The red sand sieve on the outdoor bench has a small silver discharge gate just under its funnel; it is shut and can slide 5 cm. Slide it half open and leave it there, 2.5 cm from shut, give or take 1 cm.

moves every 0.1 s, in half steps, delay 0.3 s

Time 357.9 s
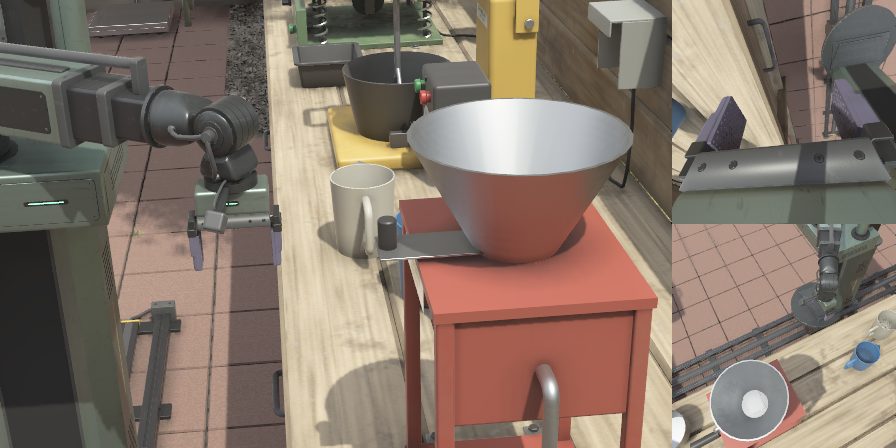C525 R460668586500600500400500493094e438619597

hold
R500496500
R500488500e500488500
R500478500e500478500
R500466500e500466500
R500456500e500460500
R500446500e500456500
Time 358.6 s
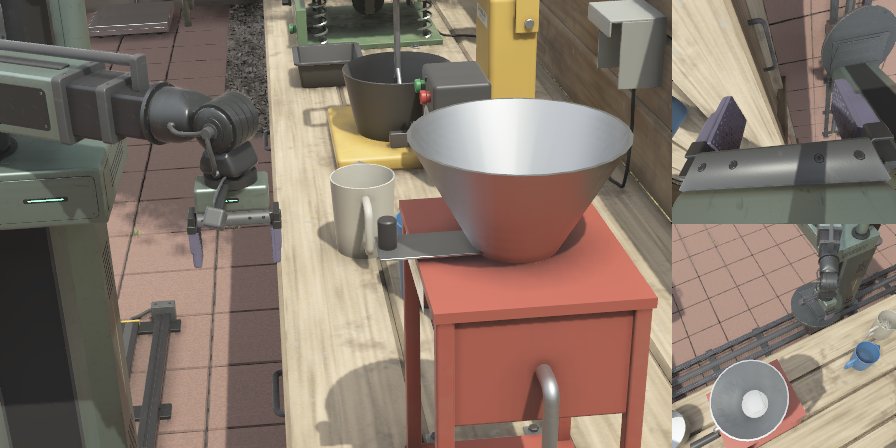C525 R460665586500600500400500493094e438616597

R500442500e500456500
R500444500e500456500
R500444500e500456500
R500444500e500456500
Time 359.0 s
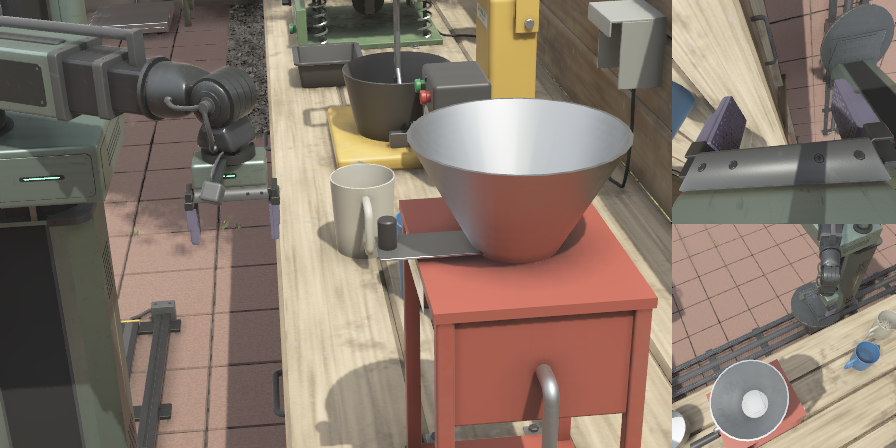C525 R460657586500600500400500493094e438609597

R500442500e500456500
R500444500e500456500
R500442500e500456500
R500444500e500456500
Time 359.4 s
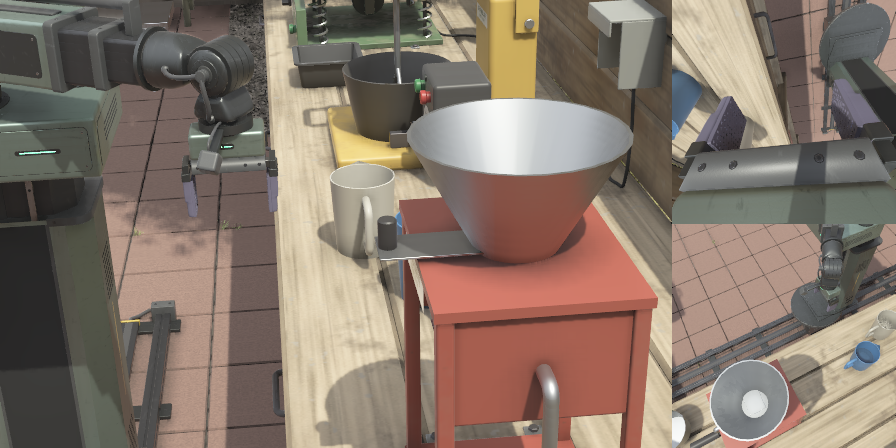C525 R460646586500600500400500493094e438597597

R500444500e500456500
R500444500e500456500
R500444500e500456500
R500444500e500456500
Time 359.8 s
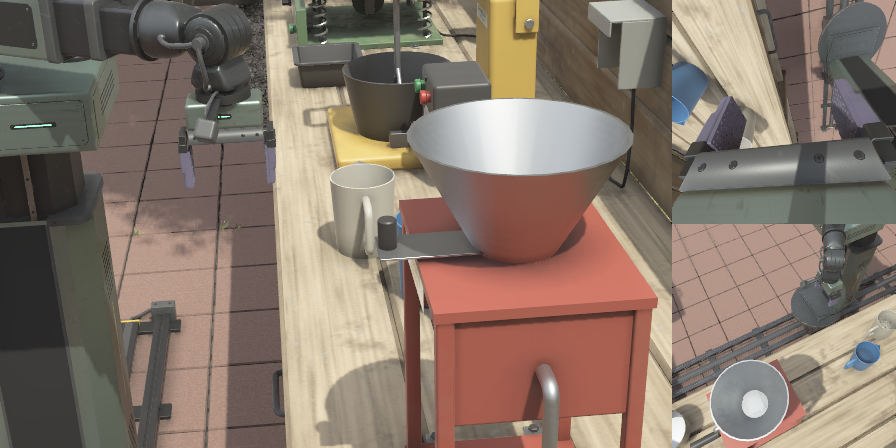C525 R460635586500600500400500493094e438587597

R500446500e500456500
R500452500e500456500
R500464500e500464500
R500480500e500480500
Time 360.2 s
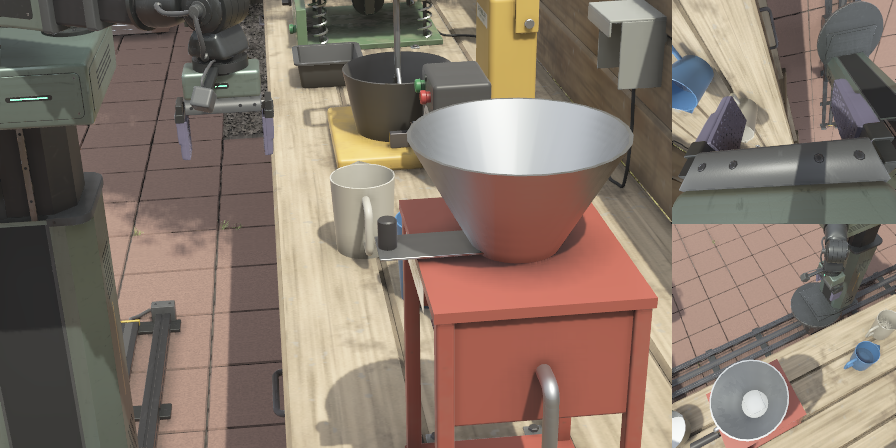C525 R460626586500600500400500493094e438577597

hold
hold
hold
R503500497500498500500
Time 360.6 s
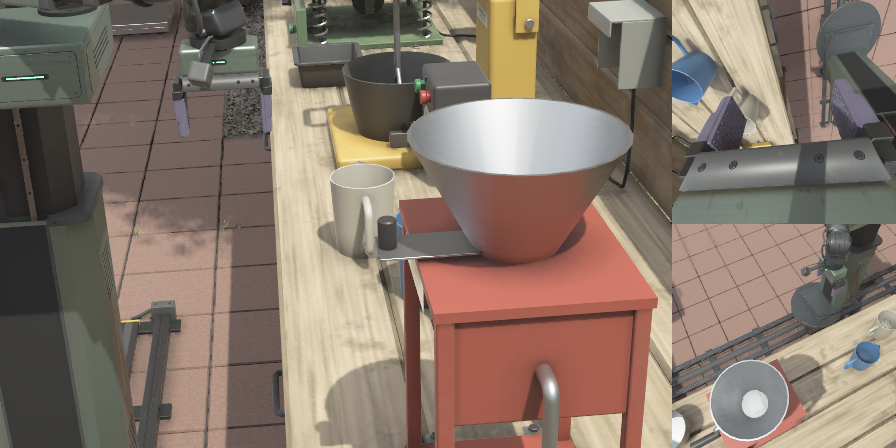C525 R460620586500600500400500493094e438572597

R511500489503492497500
R524500476504484493500
R536500460504474490500
R548498446506464486500
R557496427504458482500
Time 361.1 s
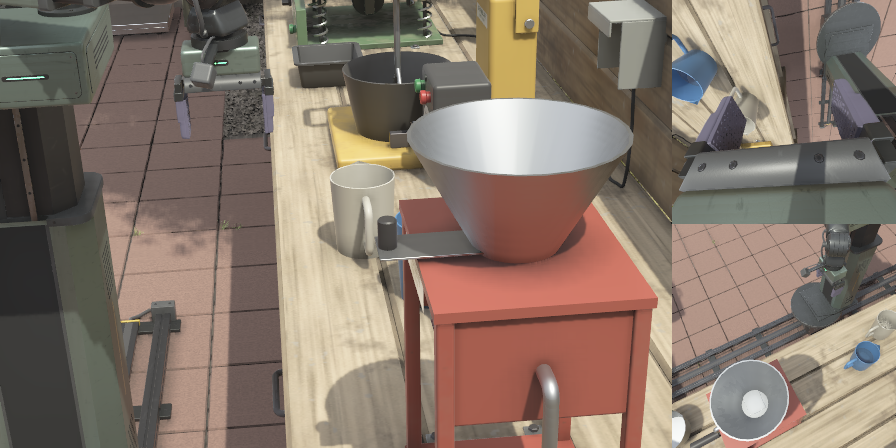C525 R462620584502600501401502488094e439572594

R564496412503452477500
R568494396501446473500
R567490381496442470500
R564486367490442465500
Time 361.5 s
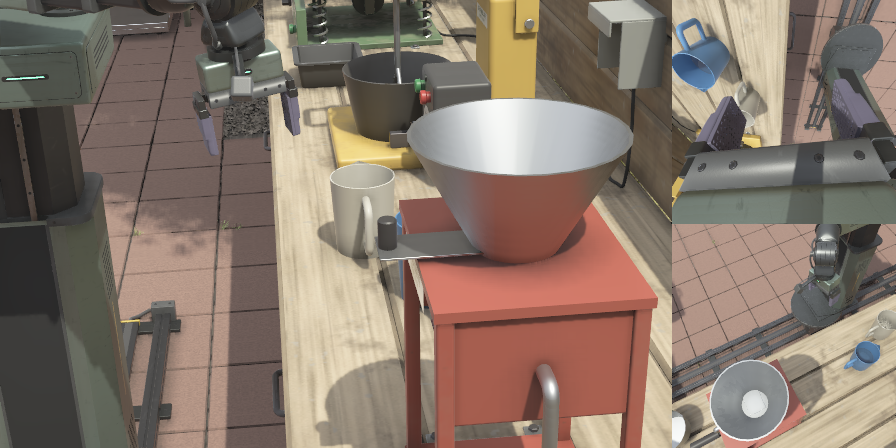C525 R473620571512599507409514461094e447572578

R558484355486442463500
R551484348480444463500
R541482344474448463500
R530480344470452465500
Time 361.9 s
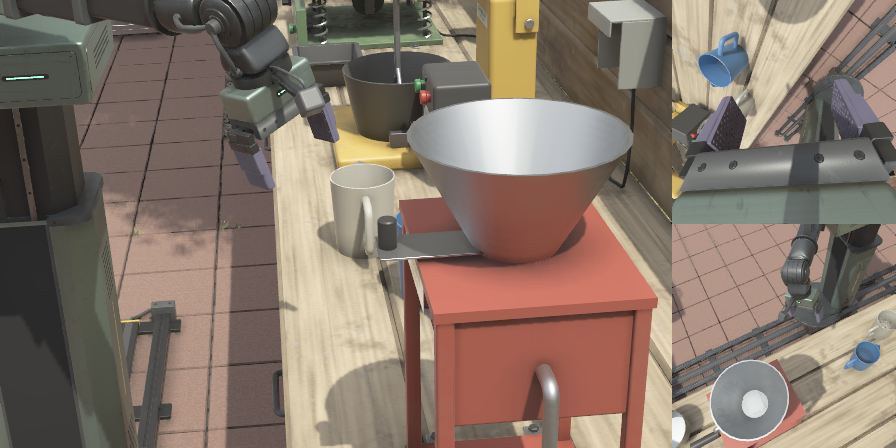C525 R485618547528595512435528430094e452572558

R520480351469458466500
R512480363470464471500
R505482381470470476500
R501484402473478482500
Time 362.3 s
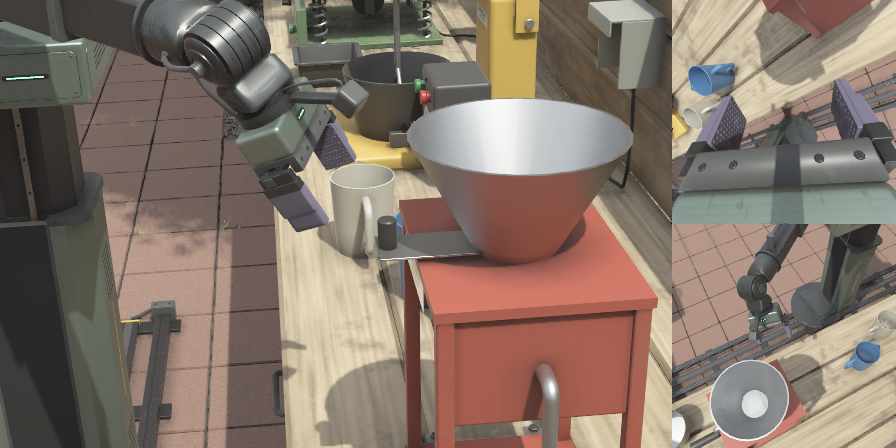C525 R495613509550586511481523405094e454572520

R497486426480484486500
R497490452487490490500
R497496477
R501498496497500500500
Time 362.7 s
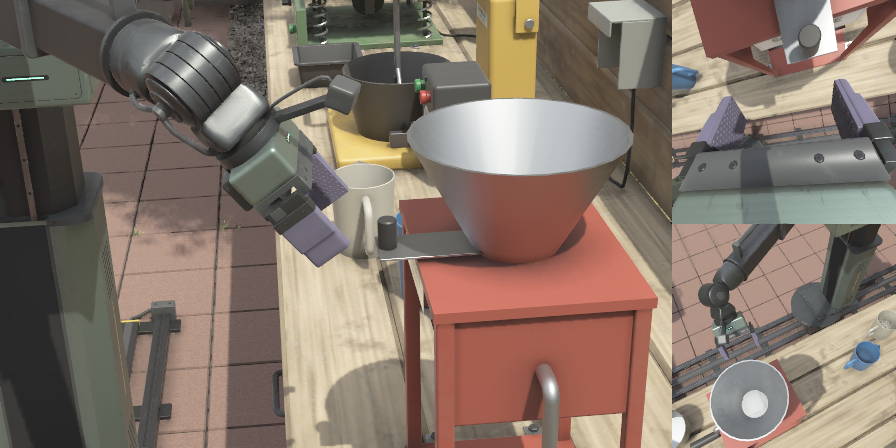C525 R496610485562578506505505400094e451572501

hold
hold
hold
R516500501501500499478
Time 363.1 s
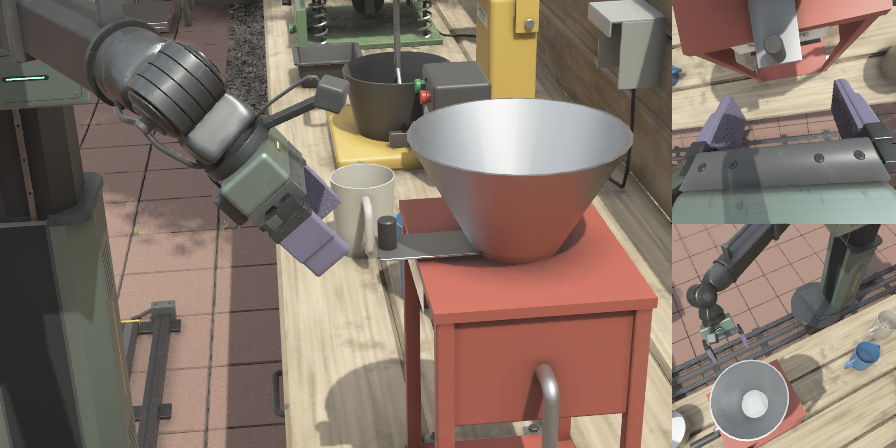C525 R496609480564577505508500400094e450572499

R533498504501500499460
R547498504500500497460
R550498504500500497460
R547500504500500500464
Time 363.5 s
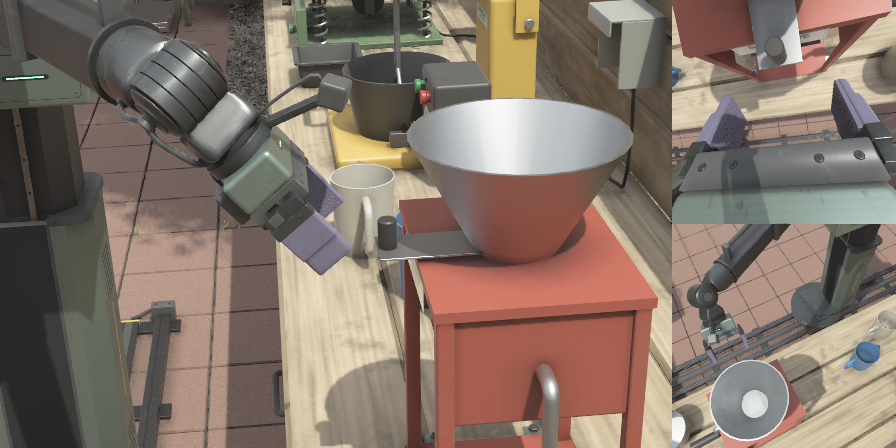C525 R498609481564576505508500400094e453572499

R541500504500500500471
R528500503
R518500501
R510500501
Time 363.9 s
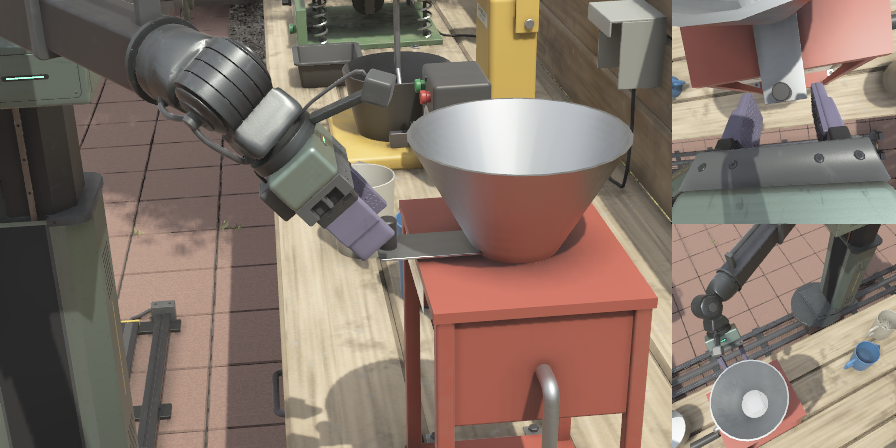C525 R508609482565576505508500400041e462572499

hold
R500500500500500500469
hold
hold
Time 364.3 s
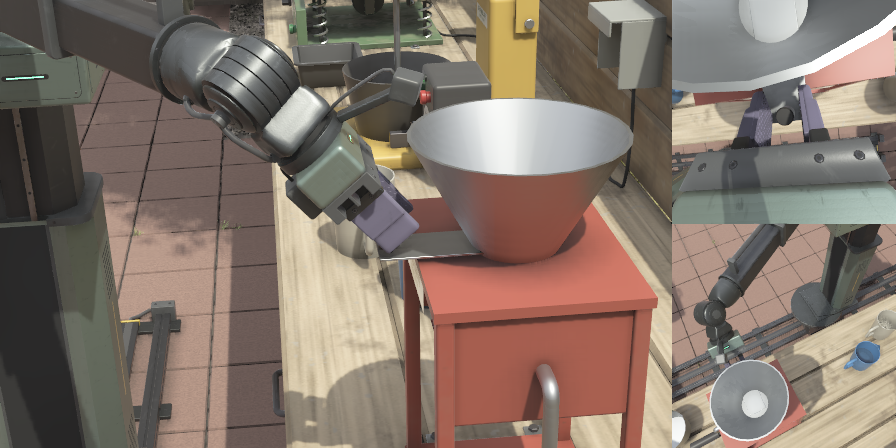C525 R512609482565576505508500400031e465572499

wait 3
R494500500
R489500500
R482500499
R473500499
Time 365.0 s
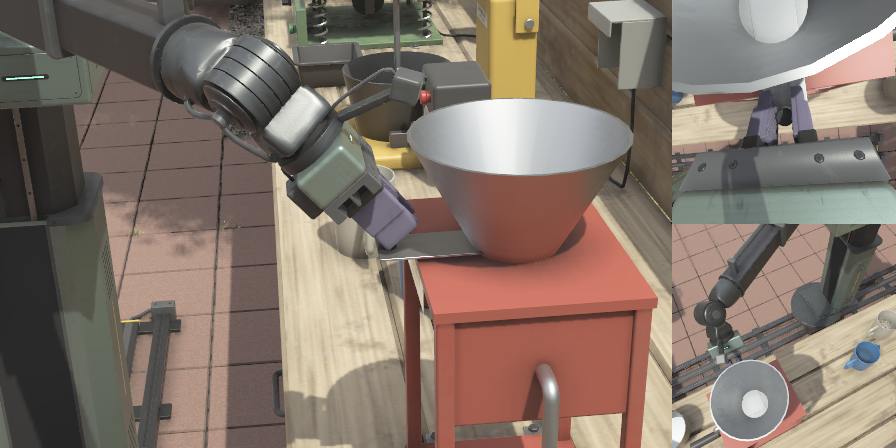C525 R512609482565576505508500400017e465572499

R467500499
R467500499500500500500
R473500499
R479500499
